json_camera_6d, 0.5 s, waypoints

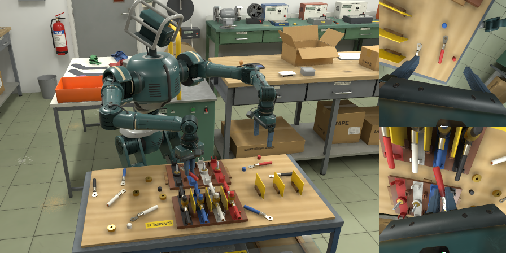R -1 180 1449, 0 90 45, -83 24 -50, 13. L 323 52 1610, 0 91 42, -30 -40 86, 110. Base. Camera 903, 0 -90 -44
{"right": {"position": [-0.001, 0.180, 1.449], "rotation": [0.552, 0.374, -0.746, -0.834, 0.242, -0.496], "gripper": 0.013}, "left": {"position": [0.323, 0.052, 1.610], "rotation": [-0.953, 0.125, -0.277, -0.304, -0.403, 0.863], "gripper": 0.110}, "base": [0.000, 0.000, 0.000]}

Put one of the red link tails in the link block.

{"right": {"position": [0.114, 0.152, 1.514], "rotation": [0.217, 0.425, -0.879, -0.976, 0.096, -0.195], "gripper": 0.008}, "left": {"position": [0.323, 0.052, 1.610], "rotation": [-0.953, 0.124, -0.277, -0.304, -0.403, 0.863], "gripper": 0.110}, "base": [0.000, 0.000, 0.000]}
